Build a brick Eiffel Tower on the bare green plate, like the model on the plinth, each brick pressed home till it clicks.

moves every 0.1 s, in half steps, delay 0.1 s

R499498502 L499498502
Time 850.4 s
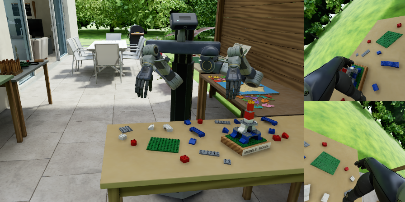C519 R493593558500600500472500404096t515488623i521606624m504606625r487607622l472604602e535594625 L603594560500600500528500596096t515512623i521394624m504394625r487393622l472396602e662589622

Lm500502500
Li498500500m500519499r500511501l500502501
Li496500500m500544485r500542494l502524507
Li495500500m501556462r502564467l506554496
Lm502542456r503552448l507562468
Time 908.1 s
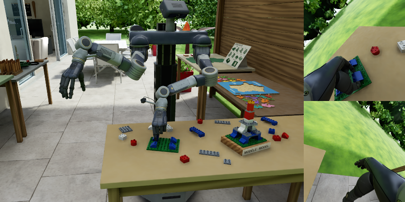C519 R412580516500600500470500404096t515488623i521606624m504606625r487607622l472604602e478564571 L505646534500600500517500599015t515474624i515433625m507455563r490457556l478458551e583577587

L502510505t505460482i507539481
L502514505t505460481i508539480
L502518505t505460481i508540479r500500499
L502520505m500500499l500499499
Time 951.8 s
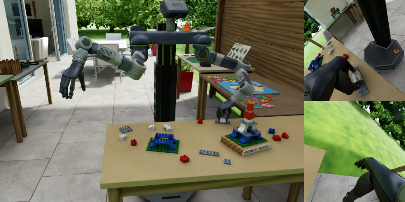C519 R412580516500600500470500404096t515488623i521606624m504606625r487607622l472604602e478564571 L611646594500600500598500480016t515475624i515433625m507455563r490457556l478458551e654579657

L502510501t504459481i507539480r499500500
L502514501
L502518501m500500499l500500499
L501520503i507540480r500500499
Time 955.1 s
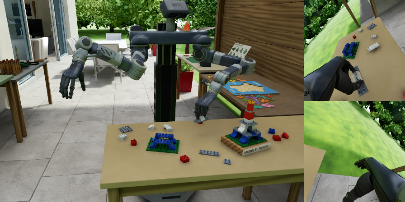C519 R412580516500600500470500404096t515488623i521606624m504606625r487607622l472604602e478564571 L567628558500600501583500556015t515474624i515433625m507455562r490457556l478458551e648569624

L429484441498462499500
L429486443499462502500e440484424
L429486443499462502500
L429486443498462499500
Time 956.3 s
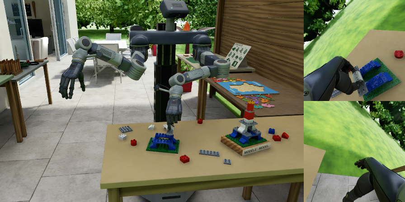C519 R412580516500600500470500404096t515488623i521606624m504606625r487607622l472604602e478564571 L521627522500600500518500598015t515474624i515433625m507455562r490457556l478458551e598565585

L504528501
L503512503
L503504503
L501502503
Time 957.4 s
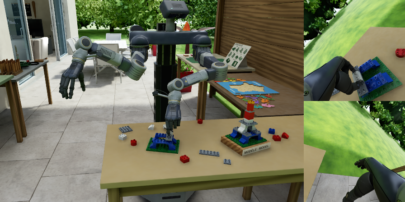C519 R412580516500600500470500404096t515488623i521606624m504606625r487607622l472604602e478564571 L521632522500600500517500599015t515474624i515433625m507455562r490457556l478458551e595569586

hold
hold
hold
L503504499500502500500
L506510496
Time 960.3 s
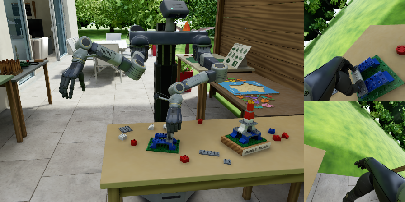C519 R412579516500600500470500404096t515488623i521606624m504606625r487607622l472604602e478564571 L522637521500600499518501598023t515480624i515428625m507456567r490459559l478459554e596571586

L504534508491500501500
L502536505497500501500i500499500
L502536501504500499500t501500501i500499500r500500502l501500501
L503536497512500496500
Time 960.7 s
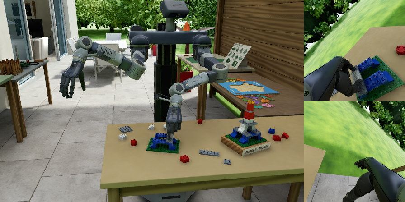C519 R412579517500600500470500404096t515488623i521606624m504606625r487607622l472604602e478564571 L522637522498600494518506598023t514479623i515427625m507456570r490459561l478459555e597572587

L502536494517500495500
L502534494517500495500t501498501i501503500m500500504r500501504l501501503
L502534501514500496500t501491499i501505500m500500502r500501502l501501502
L502532505510500497500t501485497i501507499m500500497r500500498l500500499
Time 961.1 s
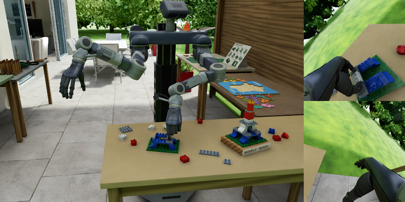C519 R412580517500600500470500404096t515488623i521606624m504606625r487607622l472604602e478564571 L522638519500600505518495598025t515484625i515432624m507456572r490459564l479460558e592572586

L503530510505500498500t501485498i501505500m500500497r500500497l500500497
L504520514499500497500t500486498i501504500m500500497r500500497e506500502
L503508516492500499500t500487498i501503500m500500498r500500498l500500498e515494501
L504496514492500499500t500492499i501501501m500500499r500499500l501500500
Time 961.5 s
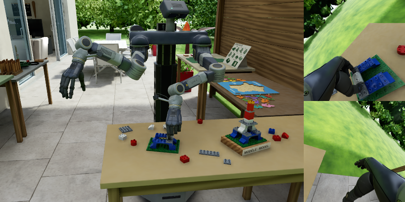C519 R412580516500600500470500404096t515488623i521606624m504606625r487607622l472604602e478564571 L522637520500600503517497598023t516482624i515431624m507456569r490459561l479460555e594570586

L503486510496500501500t500498500i500497501m500500503r500500502l500500502
L502484505t499503500i499495500m499500506r500502503l501502503
Li499495500r500502503l500501503
Lr500500502
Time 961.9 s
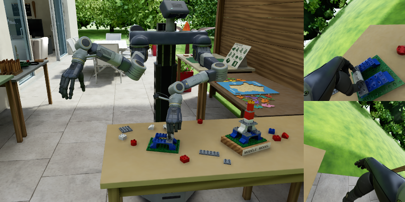C519 R412580516500600500470500404096t515488623i521606624m504606625r487607622l472604602e478564571 L522635521500600500517500599024t515480624i515427625m506456573r490460563l479461557e595569586

Lm500500501
Lr500499501l500500501
Lr500500501
L501500503r500500501
hold
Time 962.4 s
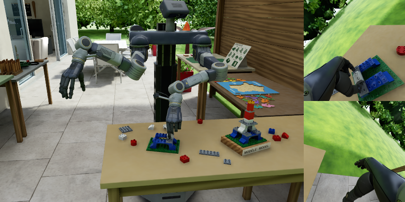C519 R412580516500600500470500404096t515488623i521606624m504606625r487607622l472604602e478564571 L522635521500600500517500599028t515483624i515424625m506456574r490460566l478461559e595569586

L499500502
hold
L501500503
hold
L503490503
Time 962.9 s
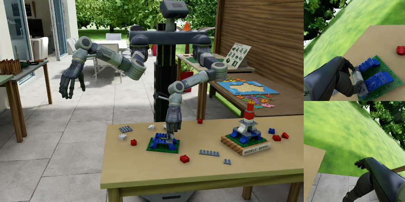C519 R412580516500600500470500404096t515488623i521606624m504606625r487607622l472604602e478564571 L522636521500600500517500599028t515483624i515424625m506456574r490460566l478461559e595570586

L501472503
L501452503
L501434503e506466496
L501426503e506460496
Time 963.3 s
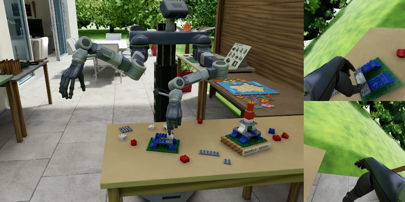C519 R412580516500600500470500404096t515488623i521606624m504606625r487607622l472604602e478564571 L522626521500600500517500599028t515483624i515424625m506456574r490460566l478461559e596565585

L502424501e505466498
L501434503e504470499
L503450503
L501468503
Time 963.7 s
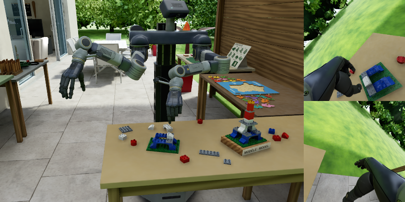C519 R412580516500600500470500404096t515488623i521606624m504606625r487607622l472604602e478563571 L522613521500600500517500598028t515483624i515424625m506456574r490460566l478461559e597559585

hold
hold
hold
B500500496
B500500485
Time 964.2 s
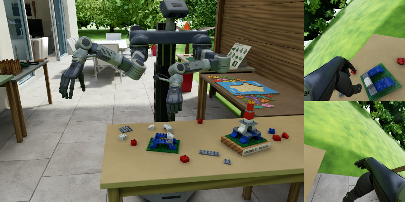C519 R412580516500600500470500404096t515488623i521606624m504606625r487607622l472604602e477563571 L522611521500600500517500598028t515483624i515424625m506456574r490460566l478461559e597557584

B500501469
B500501453
B499501442
B499500435
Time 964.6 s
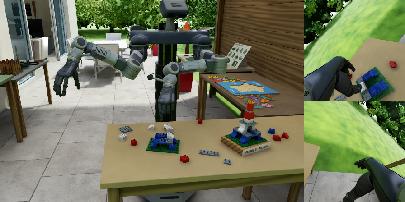C519 R396580530500600500460500408096t515488623i521606624m504606625r487607622l472604602e465563579 L506611523500600500528500596028t515483624i515424625m506456574r490460566l478461559e585557576

B500500432
B500501433
B500501440
B500501450
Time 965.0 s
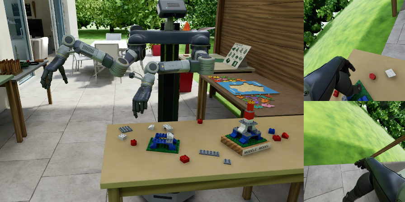C519 R372580556500600500444500417096t515488623i521606624m504606625r487607622l472604602e452563590 L480611530500600500545500589028t515483624i515424625m506456574r490460566l478461559e570557569

B500500463
B499500479
hold
hold
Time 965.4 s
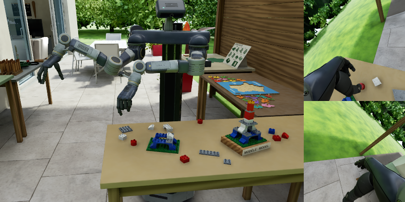C519 R360580576500600500435500424096t515488623i521606624m504606625r487607622l472604602e443563600 L463611537500600500555500584028t515483624i515424625m506456574r490460566l478461559e558557565

hold
hold
L501498503
hold
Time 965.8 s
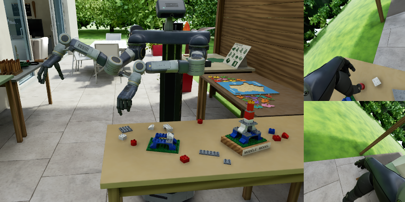C519 R361580575500600500435500424096t515488623i521606624m504606625r487607622l472604602e443563600 L464611536500600500555500584028t515483624i515424625m506456574r490460566l478461559e558557565

hold
hold
L514506514500496500500
L526516528500492500500
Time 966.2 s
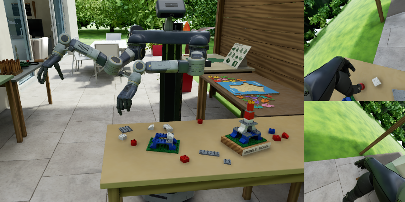C519 R361580575500600500435500424096t515488623i521606624m504606625r487607622l472604602e443563600 L464611537500600500554500584028t515483624i515424625m506456574r490460566l478461559e558557565

L539526541499488502500
L550532550499484502500
L558538559500480500500e529514497
L560542564501480498500e526514499
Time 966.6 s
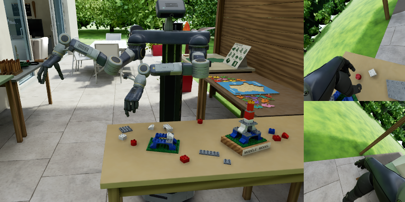C519 R361580575500600500435500424096t515488623i521606624m504606625r487607622l472604602e443563600 L475619548499600500543501590028t515483624i515424625m506456574r490460566l478461559e566561564

L560542566501480498500e525522500
L562542564500478500500e520528503
L562542566500478500500e520528503
L560542564503480499500e515532505
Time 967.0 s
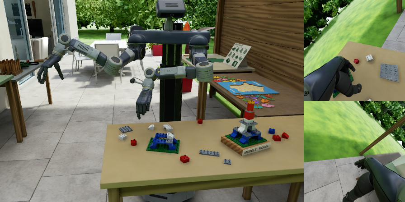C519 R361580575500600500435500424096t515488623i521606624m504606625r487607622l472604602e443563600 L486627560499600499530501595028t515483624i515424625m506456574r490460566l478461559e570565564

L554542557501482498500e511532506
L547542548500484500500e508532507
L532538535500490500500
L519532519501494498500
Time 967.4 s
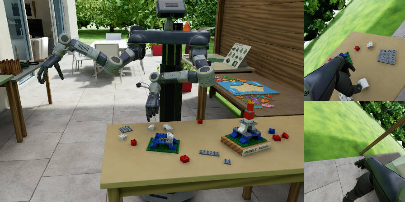C519 R361580575500600500435500424096t515488623i521606624m504606625r487607622l472604602e443563600 L497636571499600500518500598028t515483624i515424625m506456574r490460566l478461559e573572565

L507520509
L503510503
L502504501
L502502501
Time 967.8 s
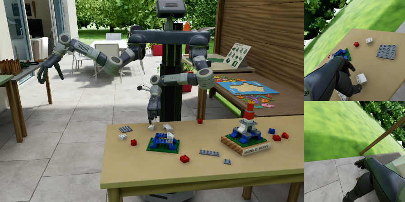C519 R361580575500600500435500424096t515488623i521606624m504606625r487607622l472604602e443563600 L499640573500600500516500599028t515483624i515424625m506456574r490460566l478461559e573575566

hold
hold
hold
L502512501
L503524499
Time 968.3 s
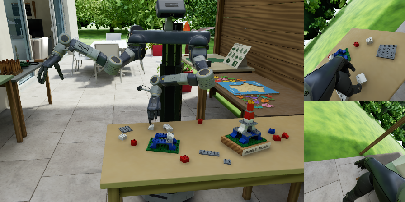C519 R361580575500600500435500424096t515488623i521606624m504606625r487607622l472604602e443563600 L499641573500600500516500599028t515483624i515424625m506456574r490460566l478461559e573575566

L503528499
L502528501t500496500i500504500e499508502
L501522503t500489500i500511500e497504501
L501514503t501496500i501504500m500500499
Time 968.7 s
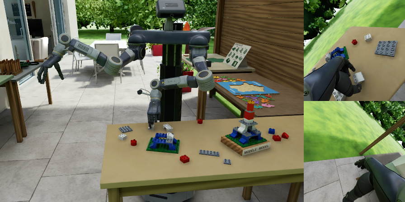C519 R361580575500600500435500424096t515488623i521606624m504606625r487607622l472604602e443563600 L499647572500600500516500599022t515479624i515427625m506456574r490460566l478461559e573578567

L502508501t500499500i500502500m500500501
Lt500501500i500501500m500500501
Lt500494499i500508499m500500499r500500499
Lt501488498i501513497m500500497r500500497l501499498
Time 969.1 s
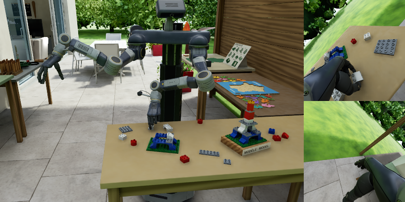C519 R361580575500600500435500424096t515488623i521606624m504606625r487607622l472604602e443563600 L499649572500600500516500599018t515476624i515431625m506457574r490460566l478461559e573579568

Lt500501500i500501500m500499500r500500501l501500500
Lt500496499i500504499m500500501r500500501
Lt500490498i501509498m500500498r500499499l500500499
Lt501485497i502513497r500500497l500500497
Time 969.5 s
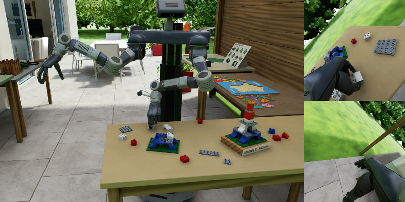C519 R361580575500600500435500424096t515488623i521606624m504606625r487607622l472604602e443563600 L499649572500600500516500599016t515476624i515433625m506456573r490460565l479461559e573579568

L501496503m500500497l501500497
L501478503i502514496m500500497r500500497l501499497
L504458499m500500497r500500497
L517444487499492502500m500500497l500500498e518472491
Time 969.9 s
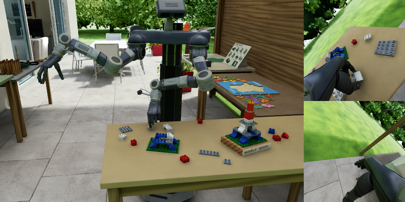C519 R361580575500600500435500424096t515488623i521606624m504606625r487607622l472604602e443563600 L499644572500600500516500599015t515475624i515433625m506456569r490460561l479460555e573577567

L533442471500480500500m500500497r500500497l500500498e529472491
L549456458500472500500e537482496
L558474448500466500500m500500497r500499497l500499498e547490500
L562482443500464500500e545494503
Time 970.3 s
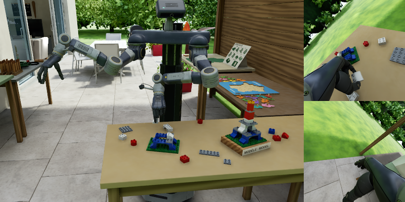C519 R361580575500600500435500424096t515488623i521606624m504606625r487607622l472604602e443563600 L508635563500600500497500600015t515475624i515433625m506456566r491460558l479460553e581573566

L563484442500462500500e543494505
L563482442500462500500t502486497m500499498r499499499l500499499e540494506
L562482443500464500500e536492506
L562484443500464500500e536492506
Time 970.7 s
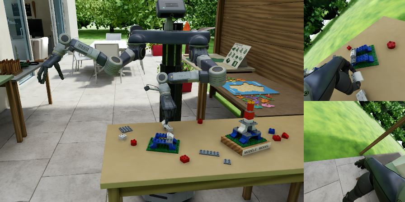C519 R361580575500600500435500424096t515488623i521606624m504606625r487607622l472604602e443563600 L520632552500600500472500596015t515475624i515433625m506456563r490459557l479459551e588572567

L564486444500464500500r500498499e533494508
L562488443498464499500e527496507
L562494443498462499500e523496506
L562502443500462500500
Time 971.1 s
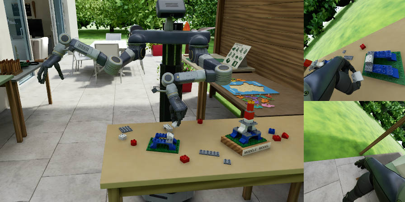C519 R361580575500600500435500424096t515488623i521606624m504606625r487607622l472604602e443563600 L533629539499600500447500585016t515475624i515433625m506455563r490457556l478459551e596570568

L562508443501464498500
L562512445501464498500
L562514443498464499500e505506504
L562516443498464499500e500500500
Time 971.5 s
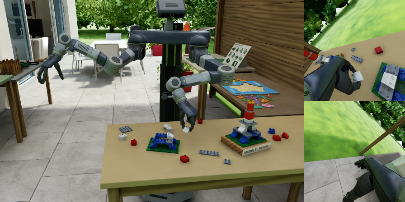C519 R361580575500600500435500424096t515488623i521606624m504606625r487607622l472604602e443563600 L547631526500600501426500567016t515475624i515433625m506455563r490457556l478459551e600571570

L562516445500464500500
L560514445500464500500
L560514445498464499500
L558516448498466499500
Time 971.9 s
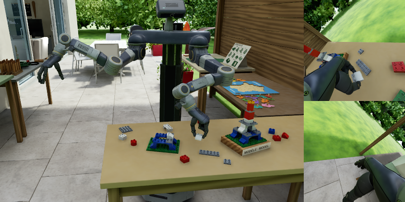C519 R361580575500600500435500424096t515488623i521606624m504606625r487607622l472604602e443563600 L561635512500600501409500541016t515475624i515433625m506455563r490457556l478459551e598573570

L552520455498468499500e473502493
L537528468498478499500
L521532482498488499500
L508522494
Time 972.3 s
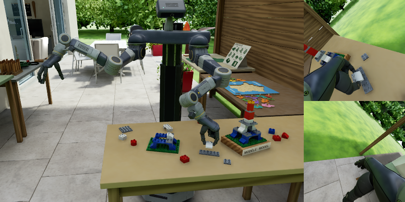C519 R361580575500600500435500424096t515488623i521606624m504606625r487607622l472604602e443563600 L570641504500600500403500524016t515475624i515433625m506455563r490457556l478459551e594574569

L502510501
hold
L499502502
hold
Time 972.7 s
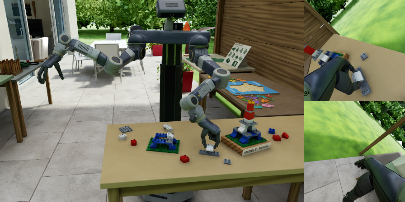C519 R361580575500600500435500424096t515488623i521606624m504606625r487607622l472604602e443563600 L570643504500600500403500524016t515475624i515433625m506455563r490457556l478459551e593575569

hold
L501498503t500486496
hold
hold
hold
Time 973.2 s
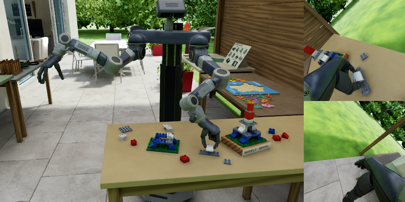C519 R361580575500600500435500424096t515488623i521606624m504606625r487607622l472604602e443563600 L570643504500600500403500524015t515475624i515433625m506455563r490457556l478459551e593575569

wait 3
L499498502
hold
hold
L501498503
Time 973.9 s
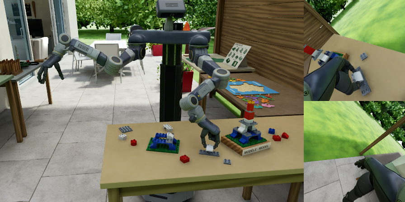C519 R361580575500600500435500424096t515488623i521606624m504606625r487607622l472604602e443563600 L569643504500600500403500524015t514475624i515433625m506455563r490457556l478459551e593575569

hold
L501504503500498500500
L501512503500496500500
L501514503
L501512503
L499508502
